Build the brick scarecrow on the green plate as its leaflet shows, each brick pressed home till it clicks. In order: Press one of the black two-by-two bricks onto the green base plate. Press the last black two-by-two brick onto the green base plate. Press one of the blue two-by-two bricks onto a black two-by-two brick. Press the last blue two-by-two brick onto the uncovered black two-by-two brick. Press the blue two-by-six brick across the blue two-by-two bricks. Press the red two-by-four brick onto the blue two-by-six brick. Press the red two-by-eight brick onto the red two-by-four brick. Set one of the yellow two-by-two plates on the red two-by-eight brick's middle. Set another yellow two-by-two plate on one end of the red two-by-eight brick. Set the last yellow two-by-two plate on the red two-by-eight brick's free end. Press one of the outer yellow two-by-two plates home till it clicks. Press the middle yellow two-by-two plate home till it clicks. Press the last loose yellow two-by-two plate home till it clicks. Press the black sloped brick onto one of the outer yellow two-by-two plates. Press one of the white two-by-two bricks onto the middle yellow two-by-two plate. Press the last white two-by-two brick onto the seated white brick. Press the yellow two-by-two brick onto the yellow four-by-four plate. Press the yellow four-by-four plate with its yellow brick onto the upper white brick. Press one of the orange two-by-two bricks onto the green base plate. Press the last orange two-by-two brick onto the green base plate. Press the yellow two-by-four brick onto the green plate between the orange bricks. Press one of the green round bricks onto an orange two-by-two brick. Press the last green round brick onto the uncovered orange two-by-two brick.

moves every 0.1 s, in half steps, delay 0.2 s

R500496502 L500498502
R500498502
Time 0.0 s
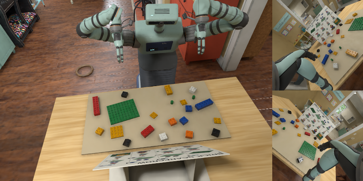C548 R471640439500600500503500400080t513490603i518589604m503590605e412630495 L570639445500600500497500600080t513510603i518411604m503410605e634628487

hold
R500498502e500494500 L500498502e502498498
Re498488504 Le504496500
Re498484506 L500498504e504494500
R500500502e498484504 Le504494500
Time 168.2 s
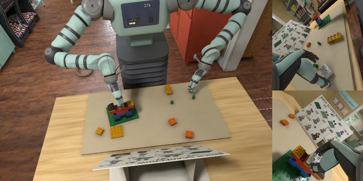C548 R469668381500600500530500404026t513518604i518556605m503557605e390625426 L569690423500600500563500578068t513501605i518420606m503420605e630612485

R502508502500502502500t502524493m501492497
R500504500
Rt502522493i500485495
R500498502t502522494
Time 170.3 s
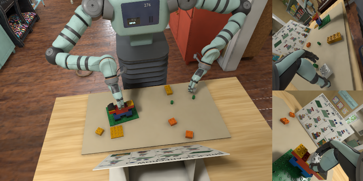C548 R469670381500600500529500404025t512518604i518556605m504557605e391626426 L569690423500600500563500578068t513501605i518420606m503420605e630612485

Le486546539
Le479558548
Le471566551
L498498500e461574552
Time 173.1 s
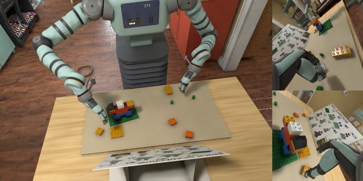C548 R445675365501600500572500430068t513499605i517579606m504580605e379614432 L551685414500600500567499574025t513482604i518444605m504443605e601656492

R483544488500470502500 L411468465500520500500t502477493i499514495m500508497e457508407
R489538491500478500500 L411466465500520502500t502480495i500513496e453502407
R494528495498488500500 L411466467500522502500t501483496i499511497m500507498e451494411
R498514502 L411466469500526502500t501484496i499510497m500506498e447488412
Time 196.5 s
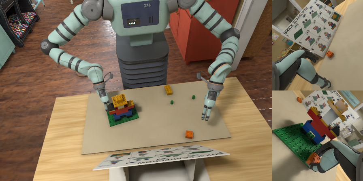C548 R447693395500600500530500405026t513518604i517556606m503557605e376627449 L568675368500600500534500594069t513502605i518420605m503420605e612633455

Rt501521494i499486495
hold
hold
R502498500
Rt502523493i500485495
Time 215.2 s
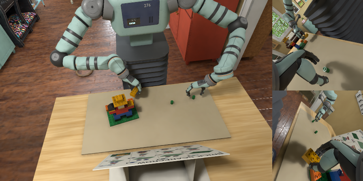C548 R483685414500600500584500446026t513519604i518557605m503557605e391634431 L568690408500600500600500494051t512493604i517429605m503429605e622624465

R434494473500536500500t501521494
R446496474500536502500
R460498474498538502500
R478502476498538500500t502523493i499485495m500492497
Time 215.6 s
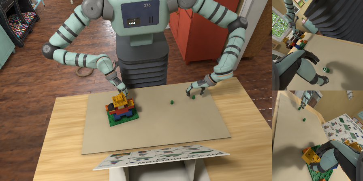C548 R467683407500600501566500425026t513518604i518557606m503557605e380628441 L568690408500600500600500494051t512493604i517429605m503429605e622624465

R492506479500536500500
R498516482500534502500
R502526484498532502500t503524493
R503532490498520500500t503524492i499484495m501491497
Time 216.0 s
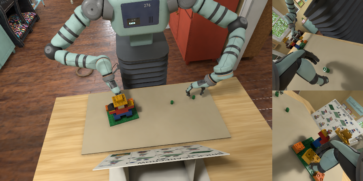C548 R462685402500600501542500409026t513519604i518557605m503557605e381631444 L568690408500600500600500494051t512493604i517429605m503429605e622624465

R500534498500508500500e512518503
R500520502
R500504502
hold
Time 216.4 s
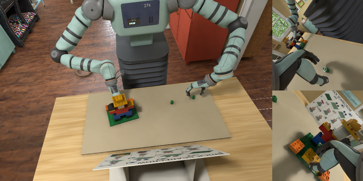C548 R463692400500600500530500405026t514519604i518557605m504557605e385639446 L568690408500600500600500494051t512493604i517429605m503429605e622624465

hold
hold
R498500500498496500500
R496504500498492502500
R498504502
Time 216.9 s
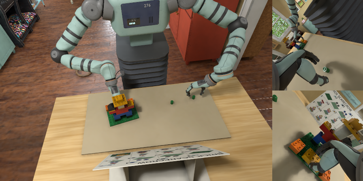C548 R463693400500600500530500405026t514519604i518557605m504557605e385639446 L568690408500600500600500494051t512493604i517429605m503429605e623624465

R498502502t501523493m500492497
R500500500
hold
hold
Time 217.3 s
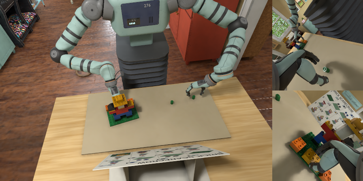C548 R462694399499600499533500406026t514519604i518557605m504557605e385638446 L568690408500600500600500494051t512493604i517429605m503429605e623624465

R500498502
R500498504
R498498504
R496498502
R496500500
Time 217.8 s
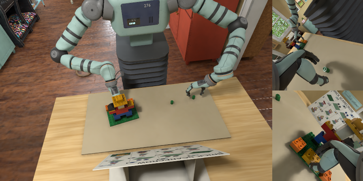C548 R463694400499600499533500406026t513519604i517557605m504557605e385639446 L568690408500600500600500494051t512493604i517429605m503429605e622624465

hold
R500502502
R500506502
R498508502
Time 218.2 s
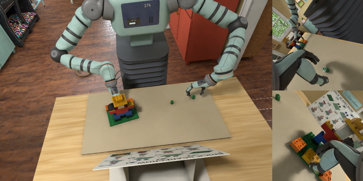C548 R462694399499600499533500406026t514518604i518557605m504557605e385638446 L568690408500600500600500494051t512493604i517429605m503429605e623624465

R498510502
hold
R498510502500500500500
Rt501525492m500492497
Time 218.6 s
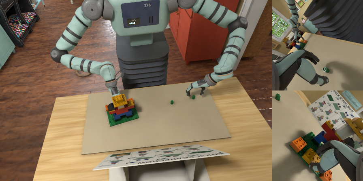C548 R462694400499600499533499406026t513518604i517557605m504557605e385639446 L568690408500600500600500494051t512493604i517429605m503429605e622624465

Rt502526492
Rt502527491i500483494m500491497
Rt501521494i500487496m500493498
R498504502t500507499i500496499m500498500
R498498502502500498500t500499500i499501500m500501500
R498496502t500499500i499501500m500501500
R500494502t500499500i500502500m500502500
R500484502500502500500t500498500i500502500m500502500
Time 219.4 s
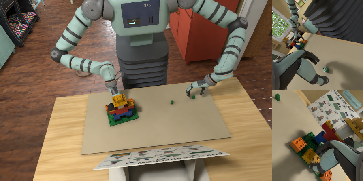C548 R462694399500600500533500406028t513517604i518558605m503558605e385639446 L568690408500600500600500494051t512493604i517429605m503429605e622624465

R502472504500504500500t500495500i500506500m500506500
R502472504500506500500t500496500
R502478502t500499500
R502486502500502500500
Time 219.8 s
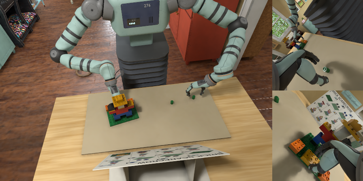C548 R463691400500600500532500405034t513514604i517561605m503561605e385638446 L568690408500600500600500494051t512493604i517429605m503429605e623624465

hold
hold
hold
hold
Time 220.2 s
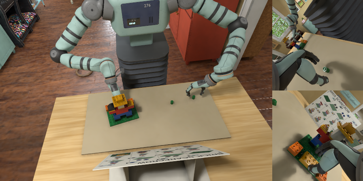C548 R463688400500600500530500404039t513513604i517565605m503564605e385638445 L568690408500600500600500494051t512493604i517429605m503429605e623624465

hold
R500498502
hold
R500498502
hold
R500498502
Rt499504500i500497500m500497500
Rt499506500i500495500m500495500
Ri500495500
Rt500505500i500495500m500495500
Rt500504500i500495500m500495500
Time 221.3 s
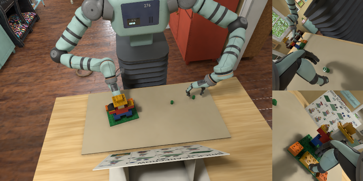C548 R463689400500600500530500404033t513516604i517562605m503562605e385638445 L568690408500600500600500494051t512493604i517429605m503429605e623624465

Rt500504500i501494500m500495500
Rt500504500i501494500m500495500
Rt500504500i500494500m500495500
Rt500504500i500494500m500495500
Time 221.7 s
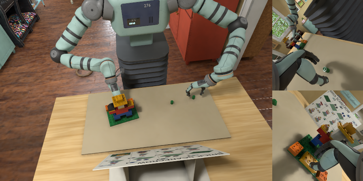C548 R463689400500600500530500404021t513522604i518555606m503555605e385638445 L568690408500600500600500494051t512493604i517429605m503429605e623624465

Rt500504500i500494500m500495500
Rt500505500i500494500m500495500
Rt500505500i500494500m500495500
Rt500505500i500495499m500495500
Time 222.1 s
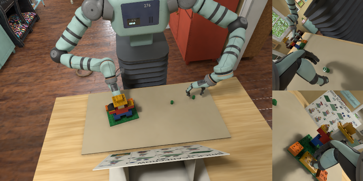C548 R463689400500600500530500404011t513526605i518548606m503550605e385638445 L568690408500600500600500494051t512493604i517429605m503429605e623624465

Rt500505500m500495500
Rt500505500
Rt500505500
Rt501507498i499495499m501497499
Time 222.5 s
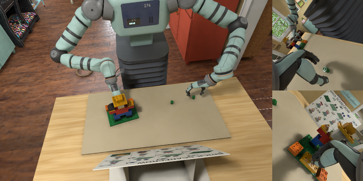C548 R463689400500600500530500404000t513532605i518542605m503543605e385638445 L568690408500600500600500494051t512493604i517429605m503429605e623624465

Rt502517493i498488496m501494497
Rt502518492i498487495
Rt501510496i500492497m500498499
Rt501502499i503497499m500501500
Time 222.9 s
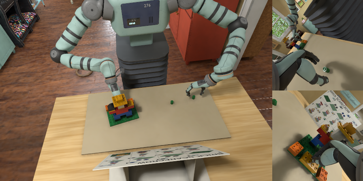C548 R463689400500600500530500404000t512536604i516542605m504540605e385638445 L568690408500600500600500494051t512493604i517429605m503429605e623624465

Rt501502499i502498499
Rt501502499
R500500502i500499500
R500504502t501504498m500499500
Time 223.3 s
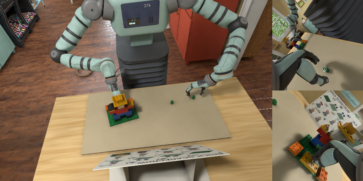C548 R463689400500600500530500404000t512534604i518541605m504541605e385638445 L568690408500600500600500494051t512493604i517429605m503429605e623624465

R498506502
R498510502
R500514502i500499499
R500520504t501508498i500496498m500498499
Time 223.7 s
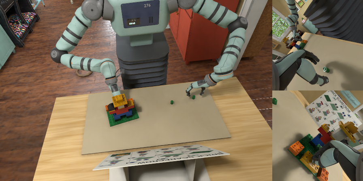C548 R463690400500600500530500405000t512534604i518542605m504541605e385639446 L568690408500600500600500494051t512493604i517429605m503429605e623624465

R498526504t503519492i499489495m500495497e504506502
R498528504t505528485i498484491m501493495e504504500
R495526506t506528485
R494518503t507525488i500487493m501494498
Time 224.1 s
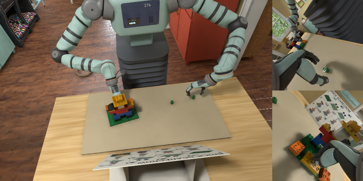C548 R464692400501600499530499405000t509534604i516537603m503539604e386639446 L568690408500600500600500494051t512493604i517429605m503429605e622624465

R494504503t505519492i499490495m501496500
R496488504t504513495i499493497m501497501
R498478502t503508497i499496498m499498500
R500474502t502503500i499501501m500501500
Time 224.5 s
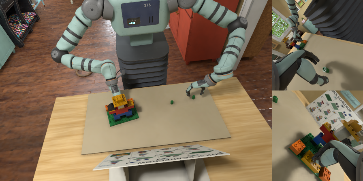C548 R463692400500600500530500405000t511537603i518537604m504538603e386639446 L568690408500600500600500494051t512493604i517429605m503429605e622624465

R500482504t502504499m500500499
Ri499500500
R500496502
Rt503506498i499498499m500498499
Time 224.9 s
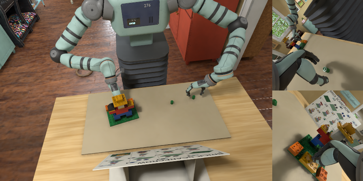C548 R463688400500600500530500404000t510537604i518538604m503541605e385638445 L568690408500600500600500494051t512493604i517429605m503429605e623624465

Rt503510496i499495497m501496498
Rt504511495i499494497
Rt503506497i501498499m500497499
Rt502500500i502503501m499499500
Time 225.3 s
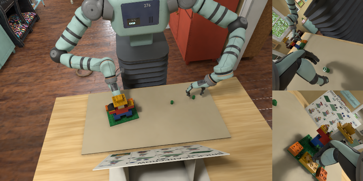C548 R463688400500600500530500404000t510538603i517537604m503542605e385638445 L568690408500600500600500494051t512493604i517429605m503429605e622624465

Rm499500500
Rt501500500
Ri501504501
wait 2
Rt501500499i501503501
hold
Ri502503501 Lt500499500i501501500m500501500
R488488499500498500500t500496501i502507502m499504501 L498510502t500493500i501507500m500507500
R472474495500494500500t500482502i502521504m499517502 L498528504t500488500i500512500m500512500
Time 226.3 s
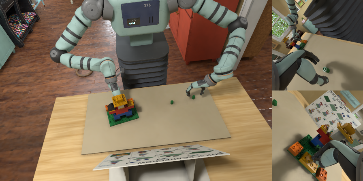C548 R463688400500600500530500404000t510537603i519538604m502542605e385638445 L568690408500600500600500494051t512493604i517429605m503429605e622624465

R448468493500490500500t500471501i503532503m499528501 L498530504t500488500i500512500m500512500
R425464488500486500500t501472500i500531500m500523499 L498520504t500489500i500512500m500512500
R409464485500482500500i499520499m502513499 L500508502t500490500i500512500m500512500
R407462481500478500500t501492500i498510497m502508499 L498500502t500490500i500505500m500505500
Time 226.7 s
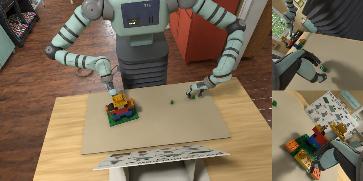C548 R457684399500600500534500406022t510521604i521554608m501558607e379630446 L568695408500600500600500494031t512483605i518440605m503439605e621627465

R416460471500474500500 L498498502t500497500i500505500m500505500
R430462461500470500500t501500500m500503499 Li500502500m500501500
R457464451500466500500i499500499 Lt501496498i500506498m500502499
R486468444500466500500 Lt501494498
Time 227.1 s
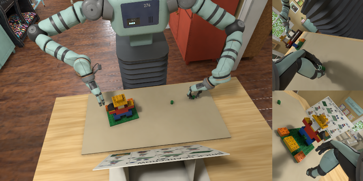C548 R438676394500600500549500413057t511504604i519574606m503574606e367605451 L567696409500600500600500494012t512474605i518448606m503449605e621628465

R512476439500466500500t501501500m501499500 L498484502t501493498i499506498m500502499
R533482435500464500500i499500500 L494462501m500502500
R551486435500464500500 L468460499
R563488436500464500500 L434470497
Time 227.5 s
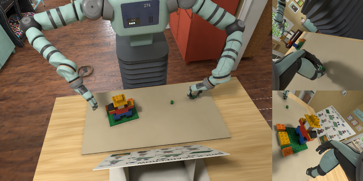C548 R432670383500600500567500426057t512505604i519574605m503574605e369596444 L567696408500600500600500494010t512473604i518450605m503451605e621627465

R567490438500464500500 L412478497t502492498i500507498m500501499
R566494442498464500500 L404486496500502500500t502491497i500508497m500502499
R565498450498466500500 L402490496t502490497
R564502460498466500500 L400490496t502489497i499509497
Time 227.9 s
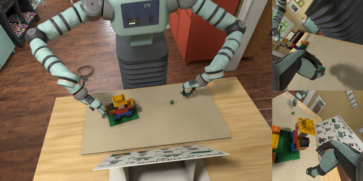C548 R446668366500600501587501451056t512505604i518574605m504573605e379604429 L554689408500600500600500494009t512473604i518450605m503452605e619627460

R560510480498466500500 L402490496t502488497i499510497e448532455
R554520501498468500500 L402490498500502502500t502488496m500502499
R539524510498478500500 L402490498i499511496
R523524510500488500500 L402490496
